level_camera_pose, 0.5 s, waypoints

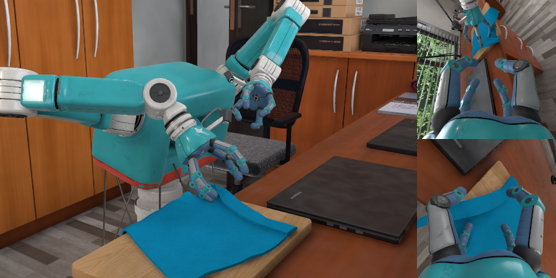R 34 329 857, 62 70 -35, -50 0 -87, 90, tips 0 -52 124, 51 0 123, 0 52 123, -49 0 123. L 104 254 1129, -25 38 -89, -90 24 36, 43, tips 0 29 123, 28 0 123, 0 -28 123, -29 0 123. Camera 399, 0 27 96, 100 0 0
R508582464562570465450500413090t500500500i500500500m500500500r500500500 L526563532475538411410524536043t500500500i500500500m500500500r500500500

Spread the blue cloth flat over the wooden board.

R521582456562570465450500413090r493500500 L526564532475538411410524536044t500500501r499500500
